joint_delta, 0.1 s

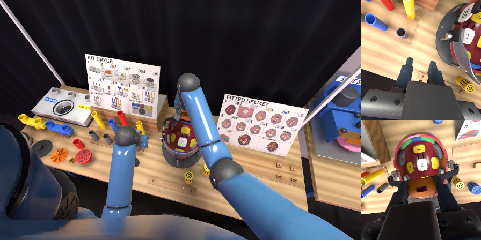R joints -35 37 75 -2 -104 34, 565 111 315, 14 4 -99, 0 -100 -5, 55. L joints 11 -14 125 0 -92 0, 408 281 233, 33 7 -94, 20 -98 0, 32. Torso joints 837. Base. Head 14 56. Camera 99 17 971, 54 14 -83, 25 -97 0

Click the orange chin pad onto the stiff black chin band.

R501495489500516499490 L499500500500500500500 B500500500 E500500
